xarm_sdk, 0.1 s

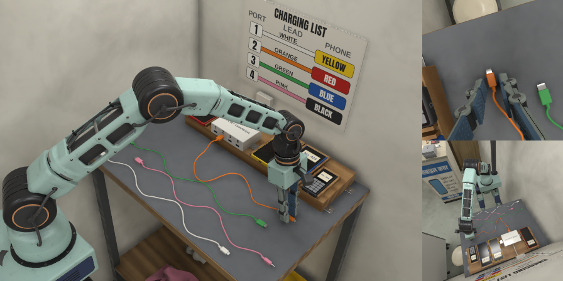R 575 -324 873, 0 -17 -99, -100 3 -1, 23. Base. Camera -196 -740 1843, 56 52 -65, 69 -72 2
arm.set_servo_cartesian([575.2, -323.9, 872.9, -179.6, -9.9, -91.7])
arm.set_gripper_position(141)
base.move(0.0, 0.0, 0.0)

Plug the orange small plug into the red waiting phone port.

arm.set_servo_cartesian([575.2, -323.9, 869.9, -179.6, -9.9, -91.7])
arm.set_gripper_position(0)
